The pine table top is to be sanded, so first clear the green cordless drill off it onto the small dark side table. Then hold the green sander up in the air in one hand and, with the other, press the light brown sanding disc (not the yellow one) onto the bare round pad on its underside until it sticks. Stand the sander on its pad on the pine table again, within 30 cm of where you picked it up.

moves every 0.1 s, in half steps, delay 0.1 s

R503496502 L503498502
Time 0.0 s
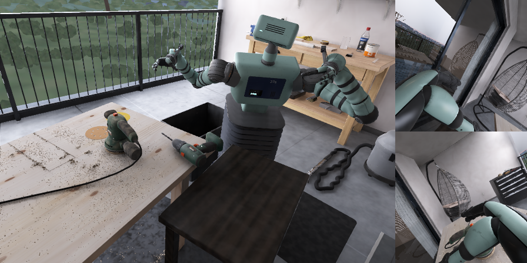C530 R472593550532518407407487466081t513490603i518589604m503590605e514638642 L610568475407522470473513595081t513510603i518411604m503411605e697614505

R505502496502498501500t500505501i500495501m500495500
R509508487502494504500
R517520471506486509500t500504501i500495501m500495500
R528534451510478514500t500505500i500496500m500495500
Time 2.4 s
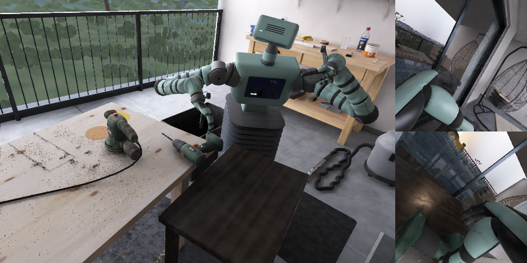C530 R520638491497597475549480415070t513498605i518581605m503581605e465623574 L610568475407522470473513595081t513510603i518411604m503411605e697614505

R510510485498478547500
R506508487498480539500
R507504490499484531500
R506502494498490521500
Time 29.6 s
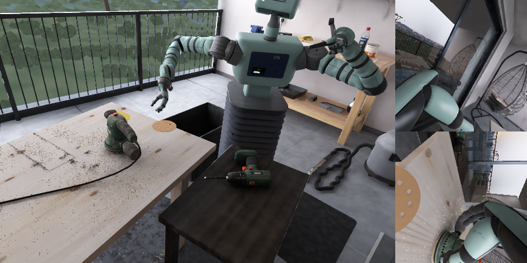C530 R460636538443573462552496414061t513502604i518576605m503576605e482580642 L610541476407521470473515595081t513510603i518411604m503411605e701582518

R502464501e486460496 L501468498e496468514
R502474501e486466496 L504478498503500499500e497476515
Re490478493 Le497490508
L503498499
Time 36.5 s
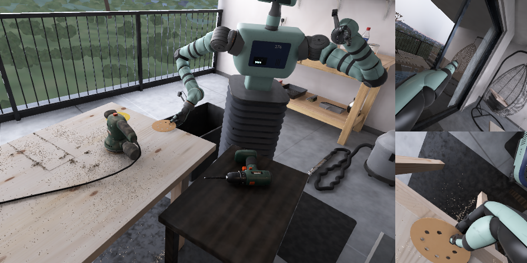C530 R480667553429518432513598513000t513532604i518541605m503542605e487599636 L610536475407522470473513595024t546413563i522383585m503372586e701577521

Rt502515494
R502492501t502516494m500495498 L501500503501500503500
R502486501 L498506503504502505500
R501476498497500498500 L491516503509506511500i501497497
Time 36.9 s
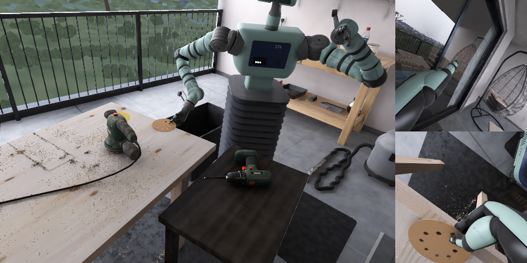C530 R480666553429518432513598513000t513532604i520540605m504542605e487599637 L610536475407521471473512595024t546413563i522382585m503372586e701577521

R499462487492500494500 L483526503515510517500
R495454475482500488500 L477536502519512522500
R490448460471502478500 L473542501522514524500i500498497
R490446450465504470500 L472544503523516527500i500498497
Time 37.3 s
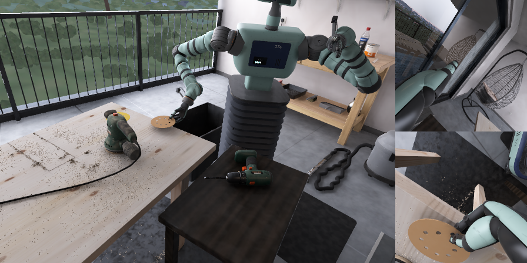C530 R478656547431516430523597499000t513532604i520540605m503542605e483593637 L604544475402509482481494598025t546413563i523380582m503371586e697588521

R495448446459504463500 L471546505524516528500
R504450447454502460500 L471548505524516528500i500498498
R515452455453502459500 L471546505524516528500
R525454459454502457500 L469546503526514527500
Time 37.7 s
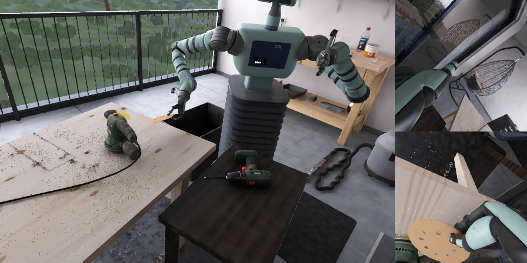C530 R478647536433514428547584472000t513532604i520540605m503542605e482590637 L598553476401492493495475597025t546413563i522380582m503371586e692598524

R528454461455502456500 L469546503526514527500i500498497
R530456462455502456500 L471546505523516527500i500499498
R532456463457502457500i497490495m501494496 L469548503523516527500
R535456466457500457500 L469548503524514528500
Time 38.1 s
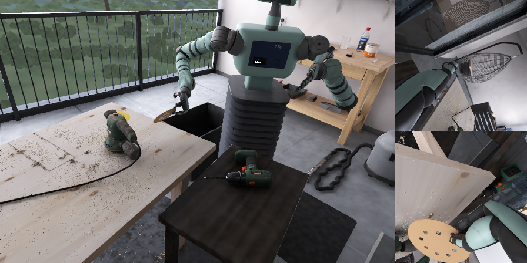C530 R485636526436512424571544446000t513532604i520540605m503542605e492599641 L589565477405469502516457589025t546413563i522380582m503371586e684612530

R535456468455500456500 L468548505524514528500i500499498
R539454473457498452500 L468546505526516527500
R543454478460496452500 L470546506526516527500
R545452479462494453500 L470546506524516528500i500499498
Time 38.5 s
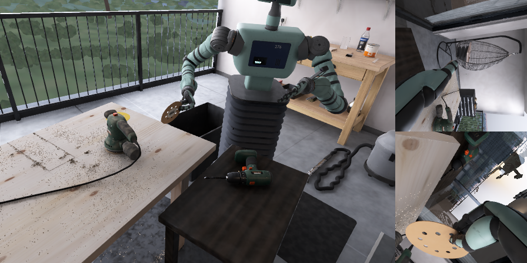C530 R494626520440510421580497440000t513532604i521539604m504543605e503611641 L582575477414449505537446576025t546413563i522381583m503371586e678619535

R548452482463492451500t503516494i495491496 L467546507523516527500
R550454483463492451500 L468546505524514525500i501498497
R548454482461494450500 L469546503526514527500
R550454483461492450500 L466548504526514527500
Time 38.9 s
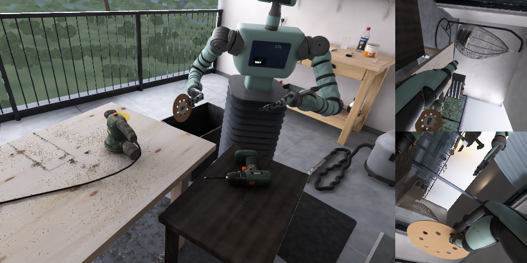C530 R503618516447508416574457449000t513532604i521539605m504543605e512618638 L575584478426433503554443562024t546413563i522381584m503371586e676621536

R549454484465490451500 L467546507523516527500
R552456484468488450500 L466544508523516527500
R554458483469484448500 L466542508524514528500
R557458483472482448500t504517493i495490495e533526464 L470540506524514525500
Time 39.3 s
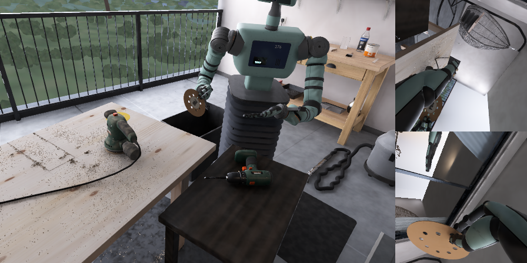C530 R514608511456505410552420470000t513532604i521539605m504542605e525628632 L568594479442419497572447544024t546413563i523381583m503371586e657631547

R560460482477480448500e533524464 L472538506522514522500e451502516
R564464480479478452500e537522462 L479530506517510518500e470498506
R569470476481476456500 L488516504511506512500e483498501
R579478468485474464500 L493508503506504506500e491498499
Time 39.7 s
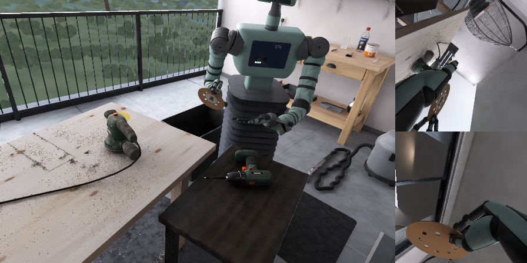C530 R528600506472503404520402492000t514532604i521539604m504542605e534633624 L562602479455411489584454529025t546413563i523381583m503371586e645632552

R586488461491474475500 Le497498498
R585502455496476485500
R580512455498480492500
R571520458499486494500
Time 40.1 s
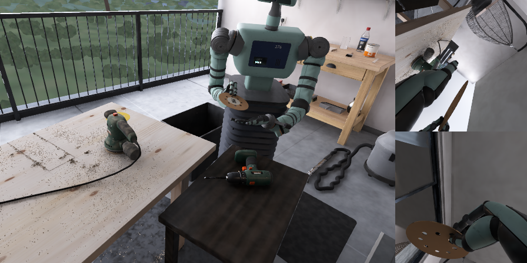C530 R547599497490500400502400500000t514532604i521539604m504542605e540637613 L562603479457411488585455527025t546413563i523381583m503371586e644632552

R554522466500492500500
R537520477
R523514487502498501500
R513506494
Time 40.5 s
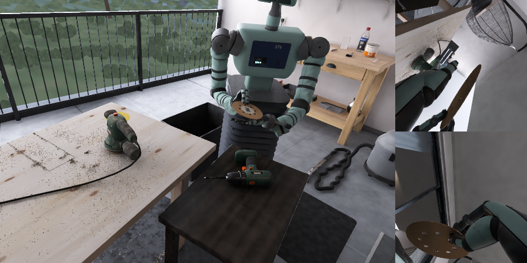C530 R558604490495499400500400501000t514532604i521539604m504542605e543639604 L562603479457411488585455527025t546413563i523381583m503371586e644632552

R506502499 Li500498498
Rt505517493i495490495 Li500498497
Li500498498
Li500498497
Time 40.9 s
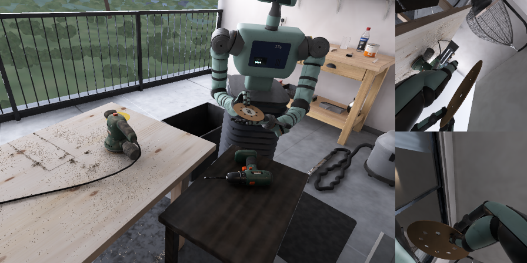C530 R559605489496500400500400500000t514532604i518540605m504542605e544639603 L562603479456411488585455527025t546413563i523380582m503371586e644632552

Rt505517493i499490496 Li500498498
hold
L504494505i500501501
Rt503517493i497488494m500496498
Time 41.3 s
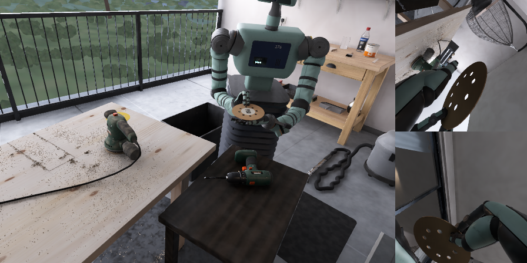C530 R559605489496500400500400500000t515532604i519541605m504541604e544639603 L562603479457411488585455527026t546413563i523378580m503371586e644632552

hold
hold
R502502501497500501500
R502506501496500502500e481502492
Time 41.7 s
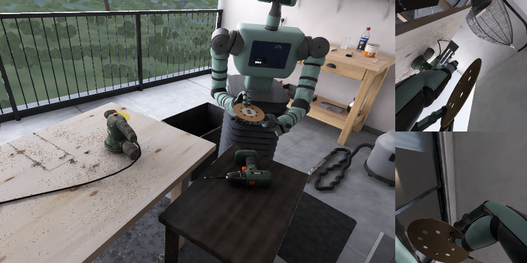C530 R558605489496500400500400500000t515532604i522540605m504542605e544639603 L562603480456411488585455527025t546413563i523379581m503371586e645632552

R502512501494500506500
R501518503491500506500
R501522503492500504500
R501524503494500506500
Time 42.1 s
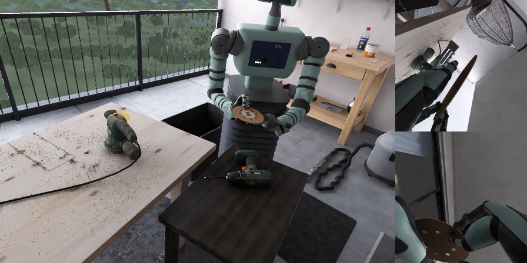C530 R558609489496494400504400505000t515532604i522540605m504542605e539640602 L562603480456411488585455527025t546413563i523379581m503371586e645632552

R502518501
R503512502499500502500
R503506502i494488494m500494497 Lt500499499
R502502501t502513495i494489495m500496498
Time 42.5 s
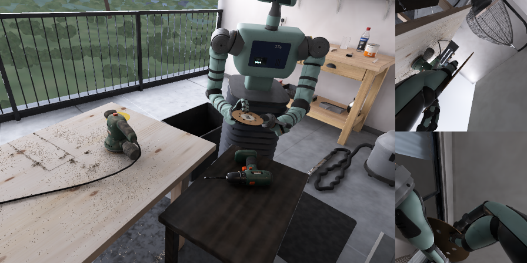C530 R558613489496492400506400507000t515532604i522540605m504542605e536640601 L562603480456411488585455527025t546413563i523379581m503371586e645632552

R502500501t501505499i498497499m500499500
Rt500499500i501500500m500501500
Rt500499500i501501500m500502500 Lt501501500
Rt500499499i501501500m500503499
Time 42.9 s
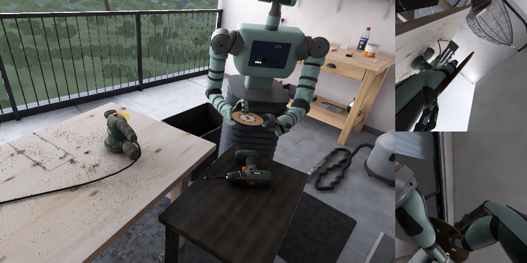C530 R558613489496492400506400507000t515530605i521542605m504543605e536640601 L562603480456411488585455527024t546412562i523379581m503371586e645632552

Rt500498499i501502500m500503500 Lt500500501
Rt499494500i500508500m500507501
Rt498488500i499518500m500511501
Rt498491500i498515499m500510500
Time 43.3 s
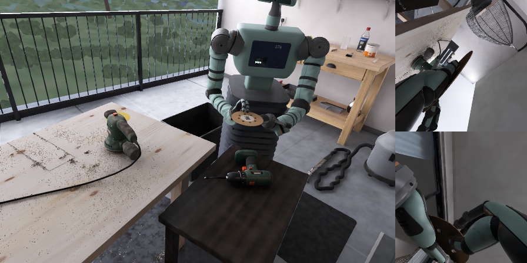C530 R558613489496492400506400507007t515527604i522546605m504547605e536640601 L562603480457411488585455527025t547413563i523379581m503371586e645632552

Rt499496500i498508500
Rt499502500i497501500m499503500
hold
R502496504i498499500
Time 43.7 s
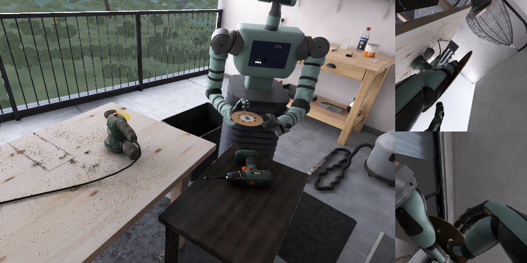C530 R558613489496492400506400507022t513522604i519557605m503556605e536640601 L562603480456411488585455527025t546413563i523379581m503371586e645632552

R503498509
R502500518
R500500529
R496500538t500496500i500503500m500504500
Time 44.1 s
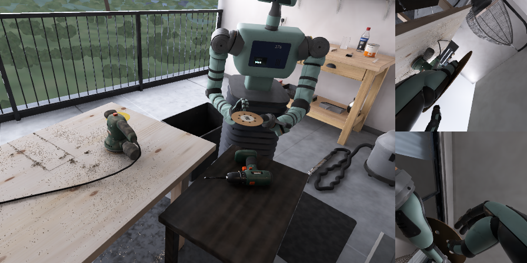C530 R558614492496492400506400507021t513523604i518556605m503556605e536639602 L562603480456411488585455527025t546413563i523379581m503371586e645632552

R481498540503502499500t500491500i500509500m500509500
R463496533506502499500t500486500i500514500m500514500
R441490521509504497500t500483500i500517500m500517500
R421486507513504494500
